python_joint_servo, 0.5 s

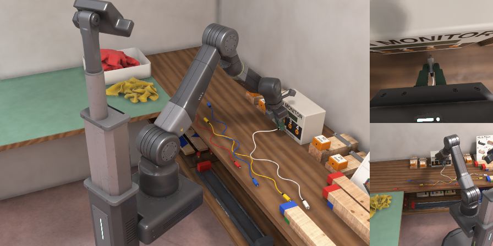R joints 3 52 77 -14 32 32, 693 -122 879, 31 -14 -94, -41 -91 0, 14. Torso joints 465. Base. Camera -846 -958 1944, 63 57 -52, 67 -74 0
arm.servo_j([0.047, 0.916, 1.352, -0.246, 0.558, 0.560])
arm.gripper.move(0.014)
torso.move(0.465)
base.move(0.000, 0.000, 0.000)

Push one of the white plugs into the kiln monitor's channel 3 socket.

arm.servo_j([0.058, 0.935, 1.311, -0.230, 0.578, 0.532])
arm.gripper.move(0.000)
